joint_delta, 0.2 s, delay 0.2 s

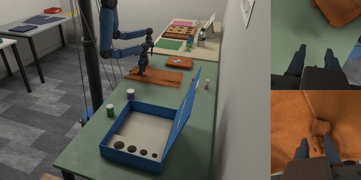R joints -16 -15 111 3 -100 54, 319 -136 40, -7 3 -100, -60 -80 2, 34. L joints 2 -3 102 25 -101 -92, 408 133 71, -4 -42 -91, -100 9 0, 42. Torso joints 741. Base. Camera 157 -1697 881, 5 83 -55, 100 -7 -1

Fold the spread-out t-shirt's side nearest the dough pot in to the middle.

R500499489500512500500 B500500500
